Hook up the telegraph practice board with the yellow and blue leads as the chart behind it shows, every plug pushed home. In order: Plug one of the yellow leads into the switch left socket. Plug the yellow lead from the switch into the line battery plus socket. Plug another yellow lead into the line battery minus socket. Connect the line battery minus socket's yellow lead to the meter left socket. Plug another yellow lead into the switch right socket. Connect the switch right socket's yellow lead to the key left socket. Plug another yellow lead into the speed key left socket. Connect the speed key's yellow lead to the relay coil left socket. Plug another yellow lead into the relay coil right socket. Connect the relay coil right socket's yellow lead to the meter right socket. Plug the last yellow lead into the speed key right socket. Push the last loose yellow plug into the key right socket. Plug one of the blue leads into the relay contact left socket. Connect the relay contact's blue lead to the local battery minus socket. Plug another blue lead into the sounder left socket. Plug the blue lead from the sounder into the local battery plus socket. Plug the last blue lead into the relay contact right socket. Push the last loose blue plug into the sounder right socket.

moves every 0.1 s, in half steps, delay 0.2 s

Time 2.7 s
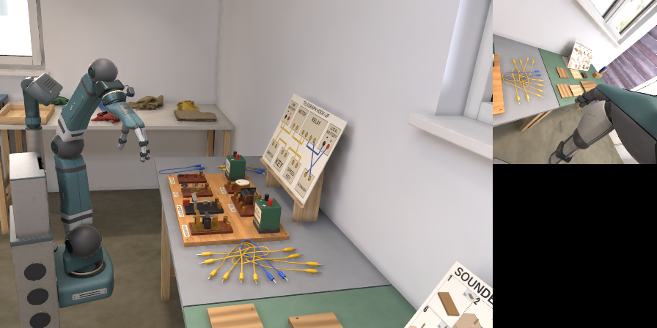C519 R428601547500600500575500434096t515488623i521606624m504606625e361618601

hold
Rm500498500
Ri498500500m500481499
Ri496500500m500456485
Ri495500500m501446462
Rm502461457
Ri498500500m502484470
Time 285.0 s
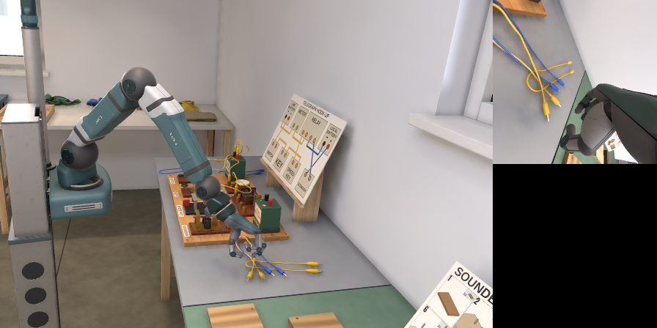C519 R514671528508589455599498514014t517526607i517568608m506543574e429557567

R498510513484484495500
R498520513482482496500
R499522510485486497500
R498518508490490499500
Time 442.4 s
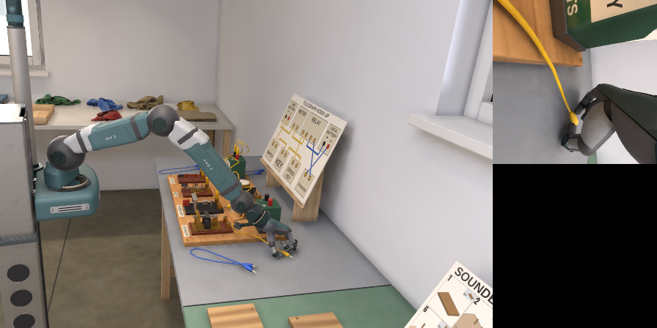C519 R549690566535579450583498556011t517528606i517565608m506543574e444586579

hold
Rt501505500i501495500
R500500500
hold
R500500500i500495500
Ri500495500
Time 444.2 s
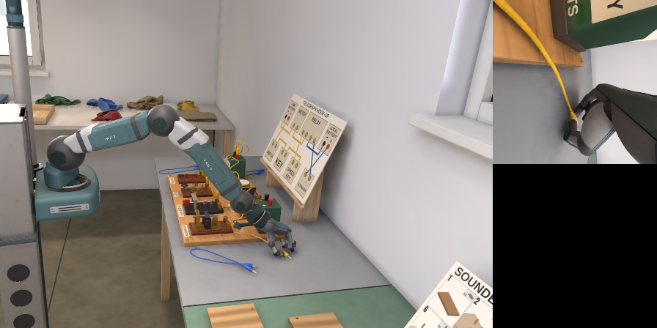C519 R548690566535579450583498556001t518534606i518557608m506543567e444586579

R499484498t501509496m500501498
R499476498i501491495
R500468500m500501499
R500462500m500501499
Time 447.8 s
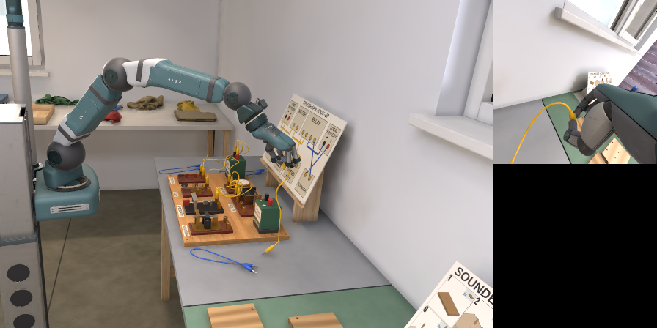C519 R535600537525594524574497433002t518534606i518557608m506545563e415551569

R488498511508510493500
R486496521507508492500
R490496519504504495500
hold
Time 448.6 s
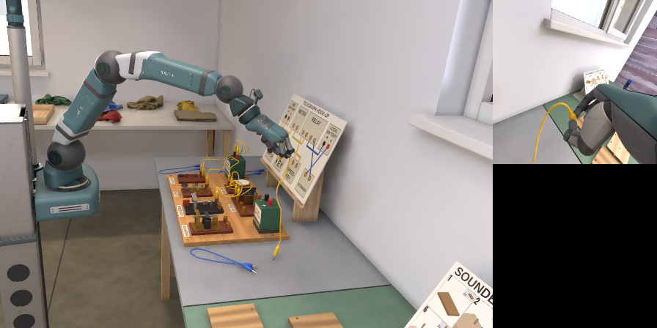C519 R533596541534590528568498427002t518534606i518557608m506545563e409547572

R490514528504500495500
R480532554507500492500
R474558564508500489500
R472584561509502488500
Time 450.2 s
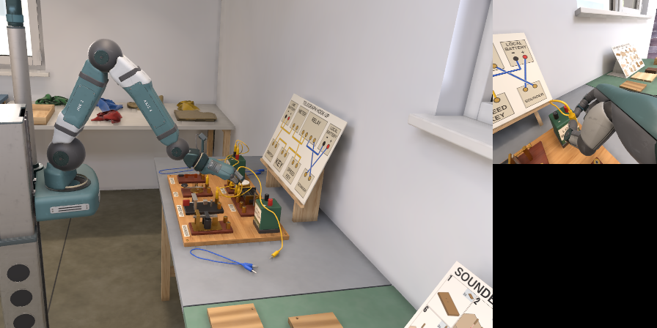C519 R502642606552563558576497435002t518535607i519557609m506545563e399541587

R470554574504486498500
R472546565502486499500
R473540560500486500500t502515491i503485489
R477538554500488500500t501511494i502488492m500501499
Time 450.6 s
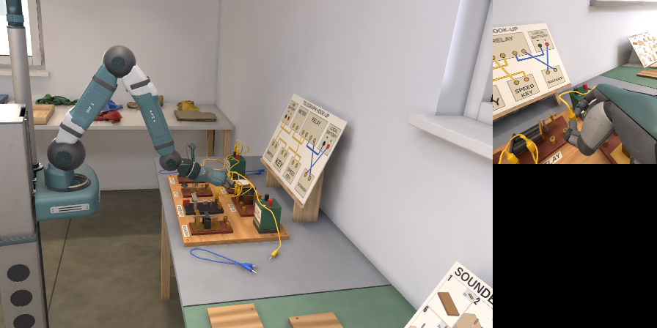C519 R494653623546559566583498444002t518535607i519557609m506545563e407545594

R482538542500490500500t501508496i502490494
R488538527
R495530512m500499500
R498522505500500500500
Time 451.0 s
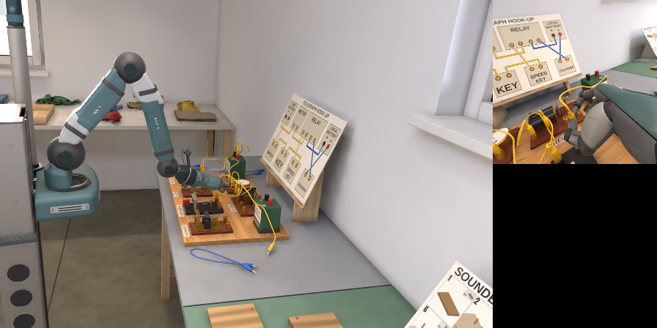C519 R489662633541559570587497451002t518535606i522556608m506546562e414550600

R499514503500500500500
R500510500
hold
hold
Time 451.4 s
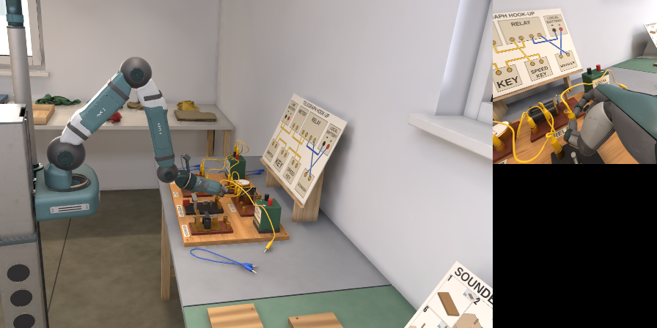C519 R489666634540559570588498452002t518534607i520556608m506545562e418554602

hold
R499506498503502501500
R499514498505504502500
R501514497504502503500
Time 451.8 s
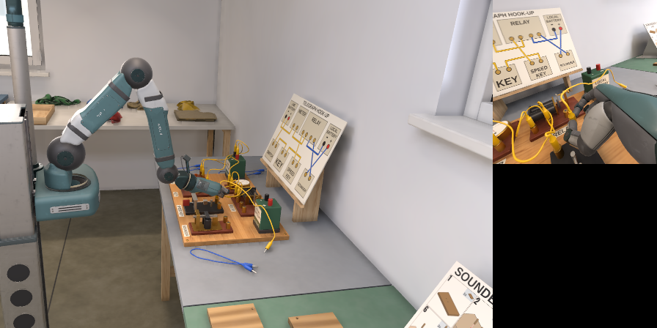C519 R489667634540559570587498452002t518534607i520556608m506545562e419554602

R500510500t502509495m500500501
R500508500
R500506500
R500506500
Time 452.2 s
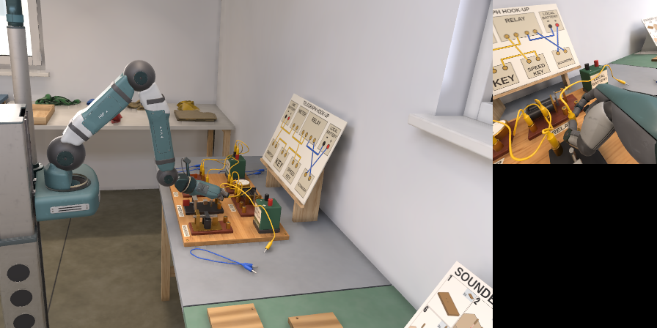C519 R489670634540558571587500450002t518534607i520556608m506545562e421556602

R499506498
R499506498
hold
hold
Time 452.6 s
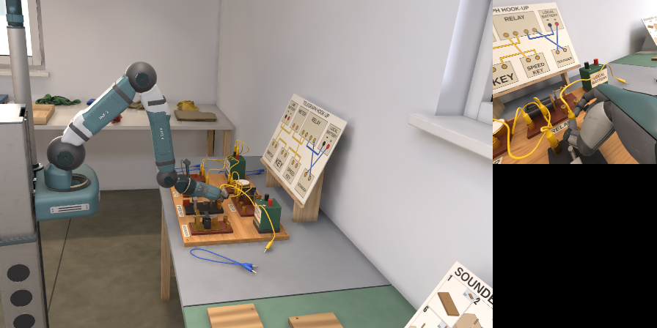C519 R489671634541558571587500450002t519534607i520556608m506545563e422557603

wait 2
R500502500
R500504500
hold
Rt501511494i500489493
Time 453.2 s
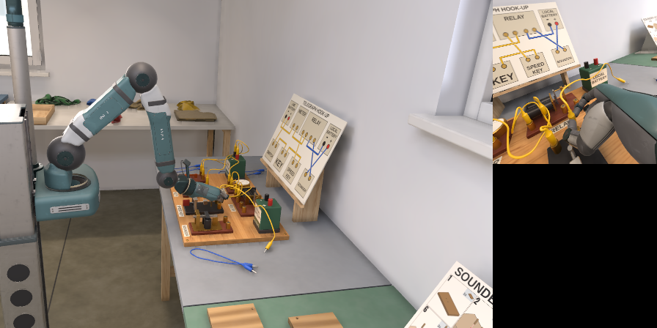C519 R489671633541558571587500450002t519534606i520556608m506545563e422558603

Rt501513493i501488492
Rt501515492i503486491
Rt501517491i503485490
Rt501519489i503483488
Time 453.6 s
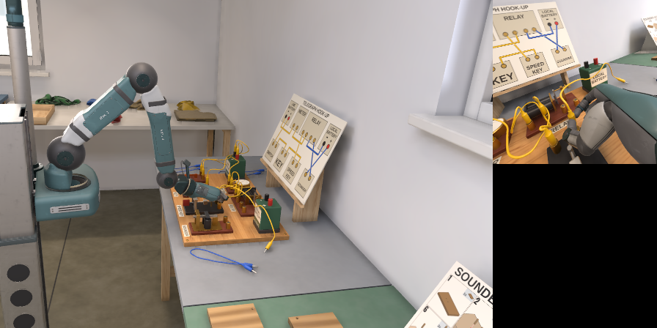C519 R489672633541558571587500450002t520534607i518556608m506545563e423558603

Rt500515492i502486491m500501499
R501502502t500510495i501490494m500501498
Rt500509496i501491495m500500499
R500506500t500511494i501489493
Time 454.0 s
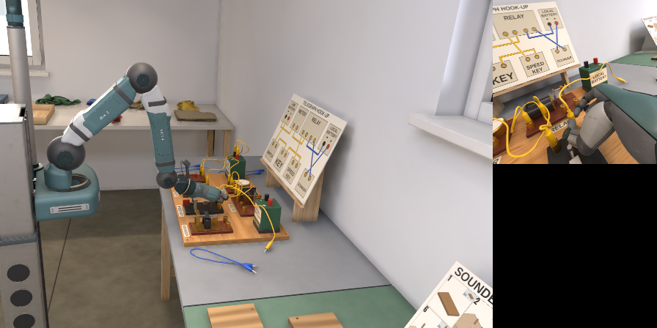C519 R489672633540558571587500450002t520534607i520557608m506545563e423558603

R500508500t500513493i502488492m500500501
R501510502t501515492i503487491m500500501
R500512500t501517491i503485491
R500512500t501518489i502484489
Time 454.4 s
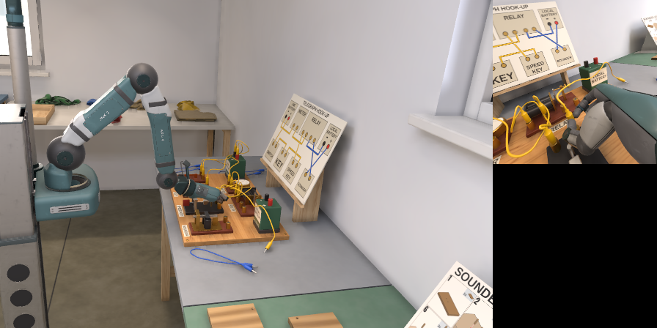C519 R489672633541558571587500450002t520534607i519556608m506545562e423559603

R500512500t501519489i503483489
Rt501519488i503484490
Rt500516490i502488494
Rt500512494i502490495
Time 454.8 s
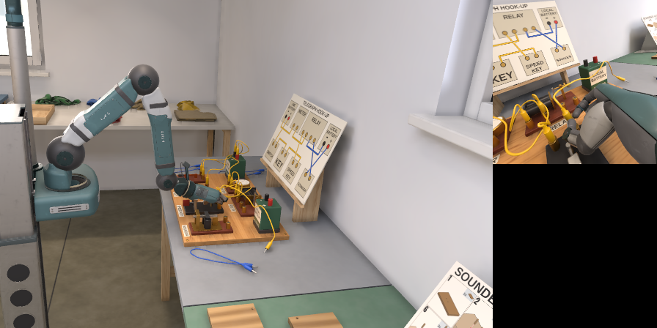C519 R488674633541558571587500450000t520538605i520551604m506545562e424560603

Ri502489495
Rt498492503i498512504m500498509
R506502503t498490504i498513503
R506500503i498514504
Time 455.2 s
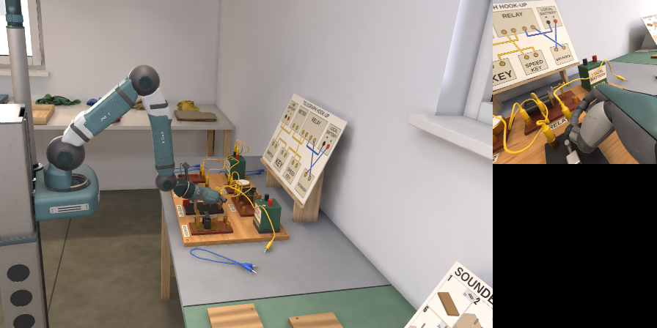C519 R488674633541558571587500450000t520540604i520550604m506545563e424560604

Rt499495500i498511504
R501498502i499504501m500500502
R500490500502500499500i500499500m500500503
R500484500504502498500
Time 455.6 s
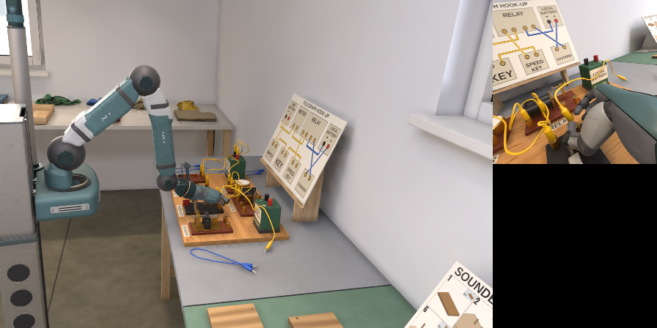C519 R489674634540558571587500450009t518531607i518565608m506543571e424560604

R500482500505502497500
R501482502505502497500
R501480502
R501482502504500498500
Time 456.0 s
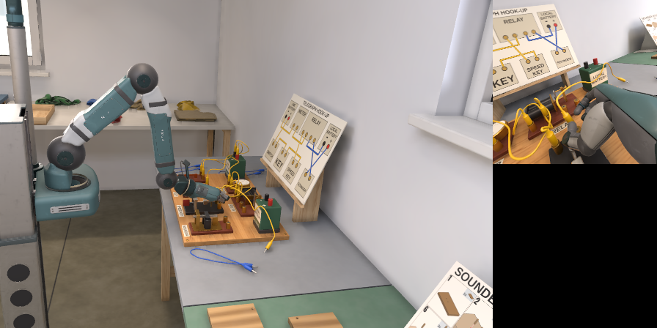C519 R489671634542555572586500449008t518531606i518564608m506543574e423559603

R500490500
R500498500502500499500
hold
hold
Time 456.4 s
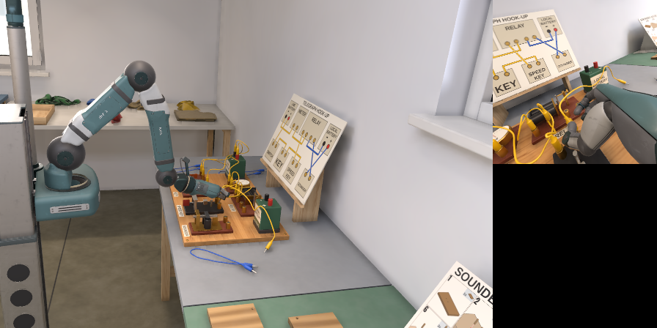C519 R489668634543553573586500449008t518530606i518564608m506543574e421557603

Rt500505500i501495500
hold
Ri500495500
Ri500495500
Rt500501500i500495500
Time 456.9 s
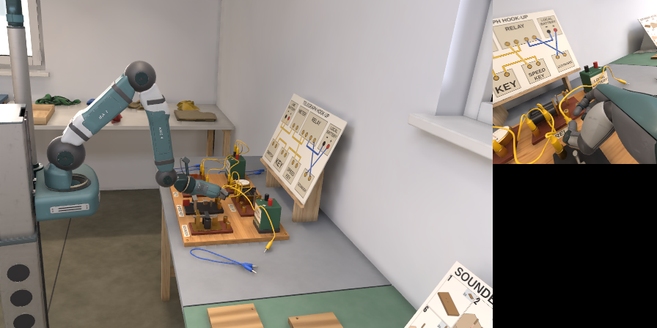C519 R489668634543553573586500449003t518534606i519560608m506543574e421557603

Rt500497500i501495499
Rt500498500i500499499
Rt501505497i501494496m500500499
Rt500504500i500497500m500500501
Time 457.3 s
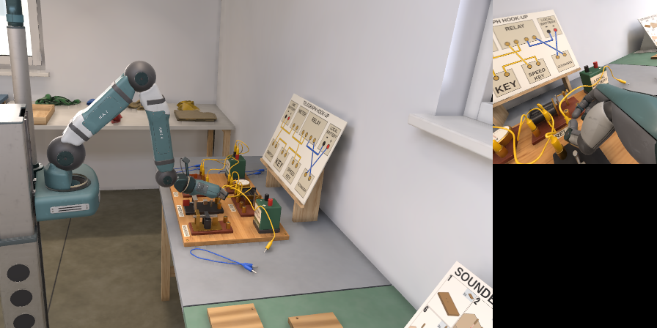C519 R489668634543553573586500449000t518534606i519554608m506543574e421557603

Rt500504501m500500501
Rt500502502
Rt500504500
Rt500505500
Rt500506496i501494496m500500499
Rt501503498i501496498m500500497
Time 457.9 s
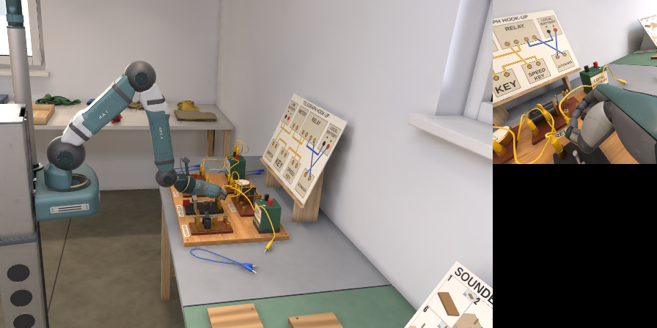C519 R489668634543553573586500449000t518540607i519552608m506543574e421557603

Rt500501499i500497499
Ri500498499m500500497
Rt500501499m500500497
R500504500m500500497
R500508500m500501498
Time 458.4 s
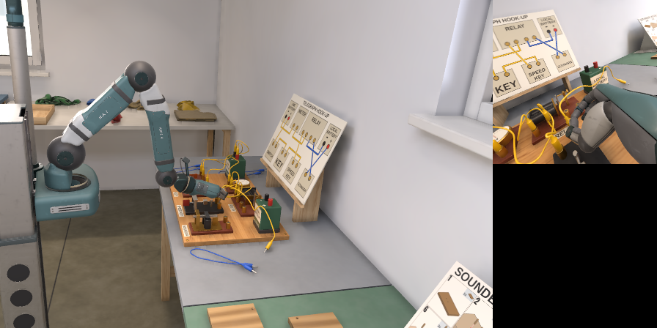C519 R489668634543553573586500449000t517540606i519551608m507543571e421557603

R500510500
R500510500
R500510500
R500512500
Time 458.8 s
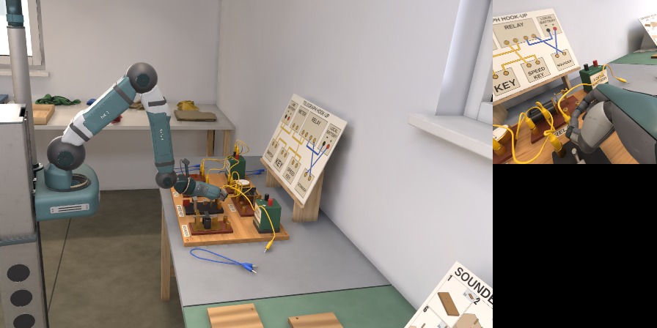C519 R489669634543553573586500449000t517539606i519551607m507544568e422558603

R500512500t501505497i501495497
R500508500t502515491i503487491
Rt504522484i505481484m500500498
Rt504523483i505480483m500500497
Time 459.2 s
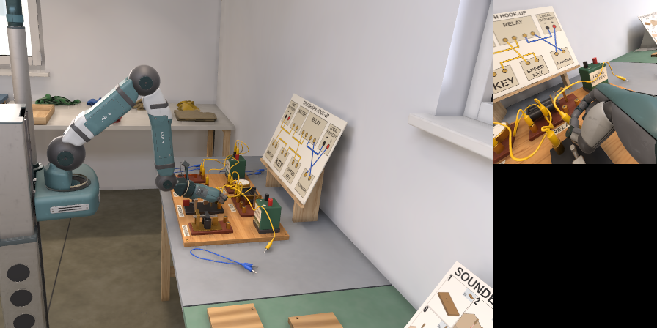C519 R489672634543553573586500449000t517540606i519550607m507544568e424560604

R500500500m500500497
Rt504523483m500500497
Rm500501498
Rt504522483i505481483m500501498
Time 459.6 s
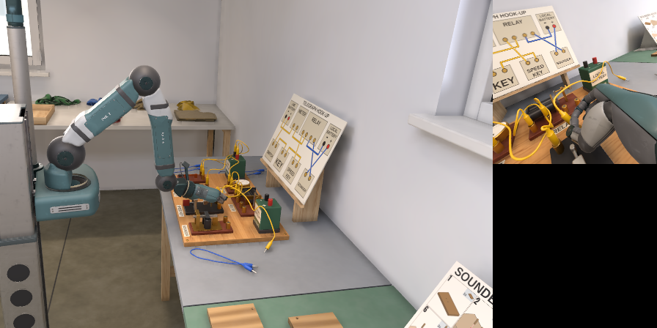C519 R489672634543553573586500449000t517541606i519550607m507544565e425560604

Rt503518486i504484487m500501497
Rt502513490i503488491
Rt502509493i503492494m500501497
Rt501505496i502496497
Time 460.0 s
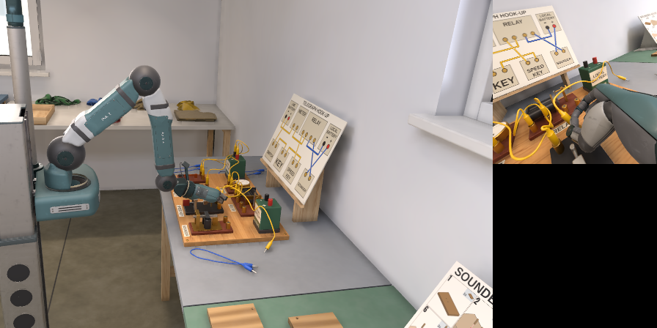C519 R489672634543553573586500449000t517541606i519550607m507545562e425560604

Rt501500498i501500499m500501498
R500500500498500501500t500498499i500502500
R500498500493498504500t500494500i499507501m500498504
R502494499489496506500t500489502i499513502m500497510
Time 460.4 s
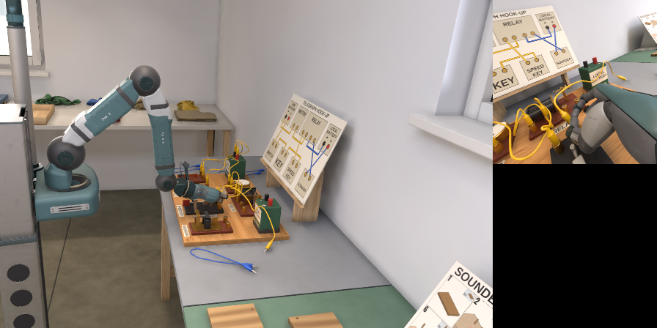C519 R489672634543553573586500449000t518540605i521551607m507546559e425560604

R501492497488496507500t500488501i499514501m500496512
R499494498489496506500t500492501i498509501m499499510
Rt500497500i498504500
Ri499500500m500501503
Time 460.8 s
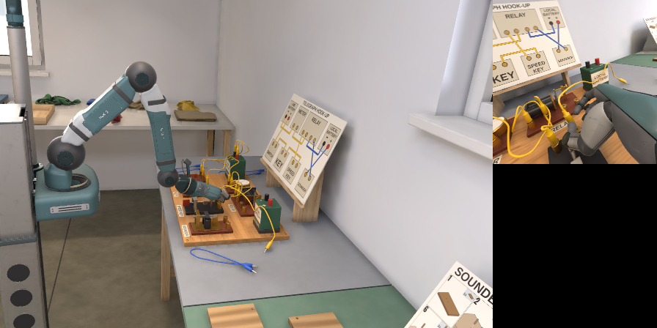C519 R489671634539560570587500451011t517528606i519565608m507542570e422557603

Rt500501500
hold
Rt500501500
hold
Rt500501500i500499499
Rt500501500
Ri500499500
hold
R501500502
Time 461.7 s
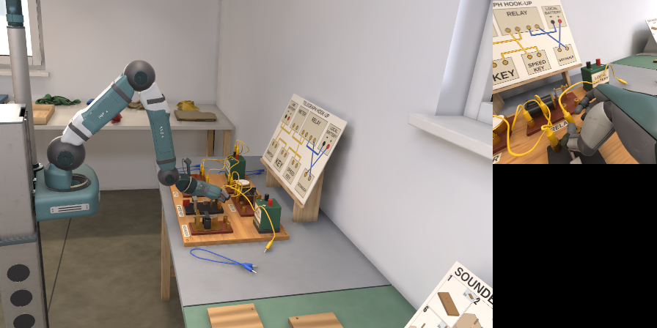C519 R489671634538561569588500452011t518528606i518565608m506543574e421556603

R503500505
R505498509500498500500
R504498511
R503498510500498500500
R503500510
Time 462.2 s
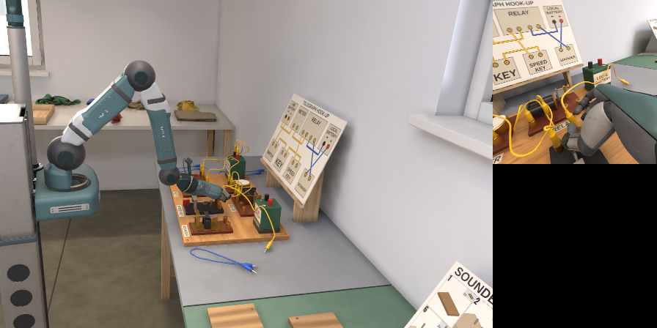C519 R490671635537561570588500453011t518529606i518565608m506543574e421557603

R503500510500498500500
hold
hold
hold
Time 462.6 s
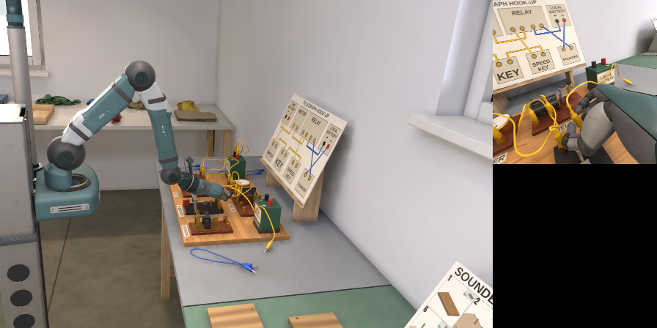C519 R490671637536561570589500454011t518529606i518565608m507543574e421557604

R496496497
R495492496
R496494497
hold
hold
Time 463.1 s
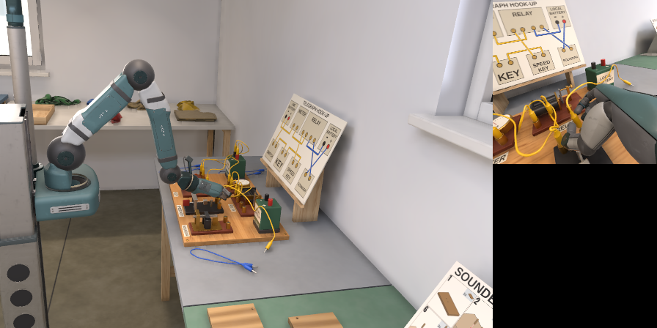C519 R490670637537561570589500454011t518529606i518565608m507543574e420556604

Rt500504500i500495500
hold
Rt500504500i500495500
Ri501495500
Rt500502500i501495500
